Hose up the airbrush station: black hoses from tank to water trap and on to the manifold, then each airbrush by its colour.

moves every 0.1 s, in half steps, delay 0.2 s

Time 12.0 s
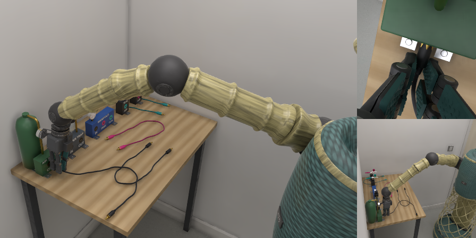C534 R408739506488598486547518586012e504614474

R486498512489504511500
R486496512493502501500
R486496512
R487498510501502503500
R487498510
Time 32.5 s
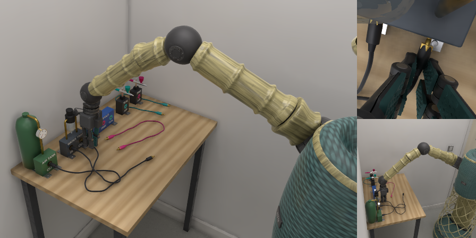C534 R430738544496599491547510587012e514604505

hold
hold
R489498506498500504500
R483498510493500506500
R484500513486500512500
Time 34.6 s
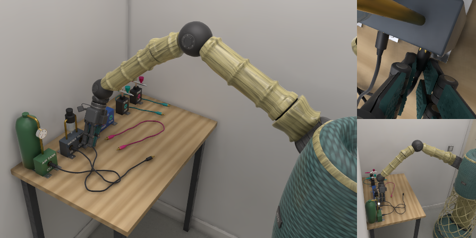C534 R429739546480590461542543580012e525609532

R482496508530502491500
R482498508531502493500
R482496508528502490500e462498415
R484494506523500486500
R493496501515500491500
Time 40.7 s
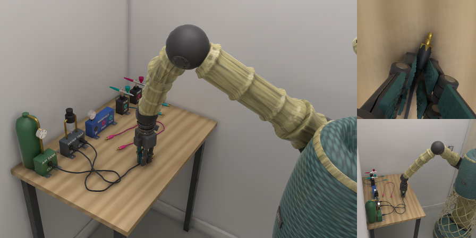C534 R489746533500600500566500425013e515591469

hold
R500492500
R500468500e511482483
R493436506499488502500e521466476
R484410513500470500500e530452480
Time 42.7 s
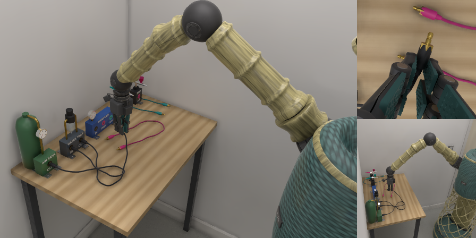C534 R460726557501600500566500575012e525583499

R456550527e475560533
R464540520
R472520514
R481504509
hold
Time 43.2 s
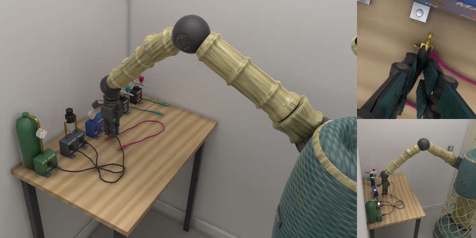C534 R449737564501600499547500588012e520597510

hold
hold
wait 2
R491498496
R484496498
R483496499
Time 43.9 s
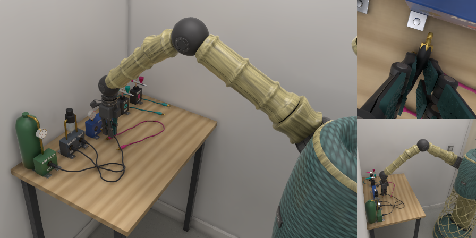C534 R448738565500600500548500588012e519599511

R486498503
R490504504
R490506504
R488504504502498501500
R490500504
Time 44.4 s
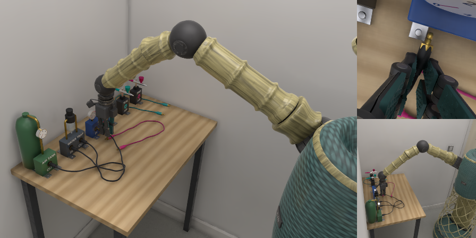C534 R444738565500600500548500588012e517602511

R492498503
R491498505501500503500
R491498505
hold
hold
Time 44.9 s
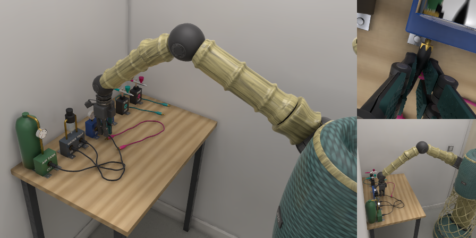C534 R442738566501600500547500588012e517604511

hold
R489498506498500504500
R485498509493500506500
R482498512486500512500
R481500514480502518500
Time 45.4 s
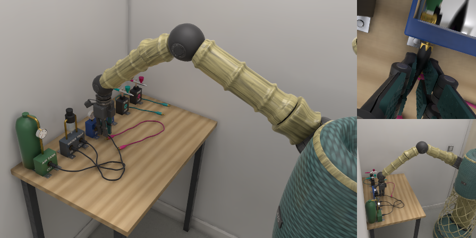C534 R441738566500600499547501588012e517605512

R483500515476502520500
R483498515476502520500
R483498515482504518500
R481498514486504518500
R484496513489502511500
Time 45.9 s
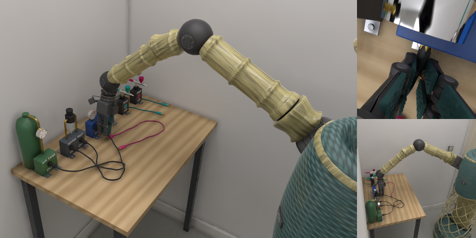C534 R441739567489597479545524586012e525607530

R487494510493502501500
R494496504
R501498498503502503500
R503498499
hold
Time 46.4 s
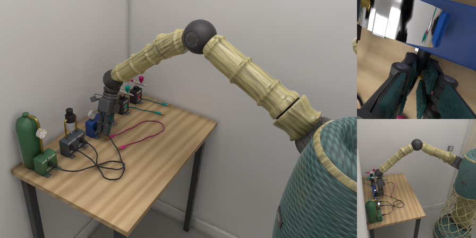C534 R440738568486594469545534583012e529609538

hold
R503496499500500500538
hold
hold
hold
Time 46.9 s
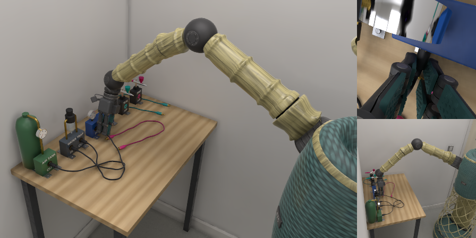C534 R440739568484594470544534583013e530608538

hold
hold
hold
hold
hold
hold
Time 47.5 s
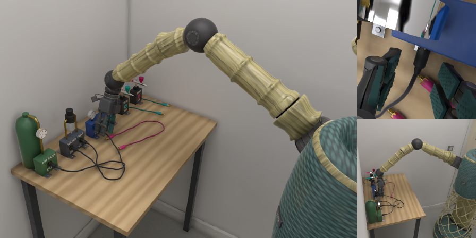C534 R441738568484594470544534583050e530608538

R501498498
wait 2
R521488491
R543474485500502500500
R565456484500506500500
R576444488501514498500
R565450510503534497500e541422480
R545462532504554495500e520440467
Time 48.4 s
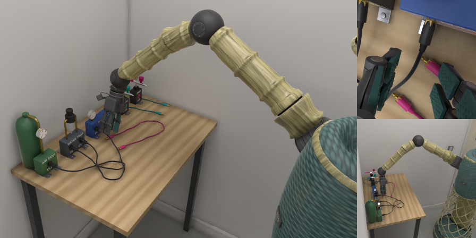C534 R449734566483594470546534582050e536598538

R534472544505564493500
R530474547505566493500
R530472547503566493500
R531472545504566491500
R529474545504566491500
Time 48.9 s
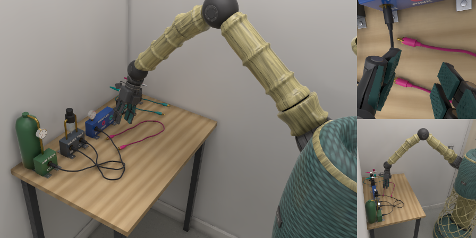C534 R461723574475596484580529552050e542582531

R529476545501566492500
R530478547501566492500
R530484547499566491500
R529490545499566491500e451526445
R529496545499566491500e449534451
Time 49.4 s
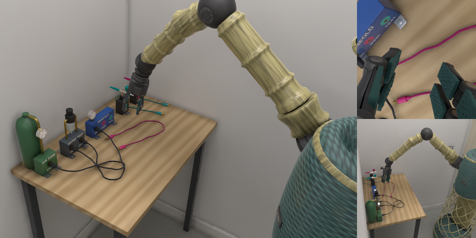C534 R470716587478597500597522495050e536579517

R531502545497566492500e453542463
R533506546497566492500e455548477
R533512546496566494500e460552488
R531518545496566494500
R529522545493566495500
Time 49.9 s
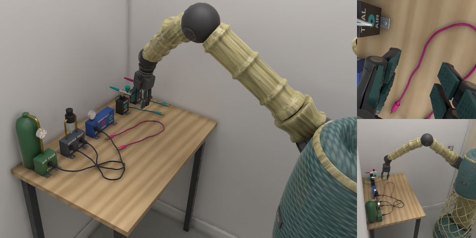C534 R478716600488599509577514438050e524588506

R531526545493566495500
R533526546494566498500
R533526546494566498500
R532524544494566500500
R529524540494562500500
